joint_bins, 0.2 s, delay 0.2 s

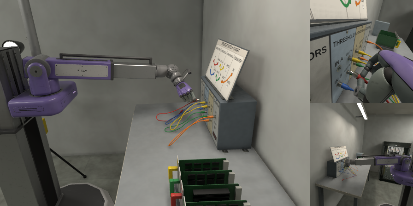R joints -13 82 214 -55 -71 122, 837 26 123, 50 -13 -86, 4 -98 17, 0, tips 18 38 104, 19 56 103, 7 33 70, -8 28 64, -17 31 57. Torso joints 704. Base. Camera 638 -1114 589, -2 93 -37, 100 0 -5

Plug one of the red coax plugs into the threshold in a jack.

128 128 128 128 128 128 0 128 128 128 128 128 128 128 128 128 128 128 128 128 128 128 128 128 128 128
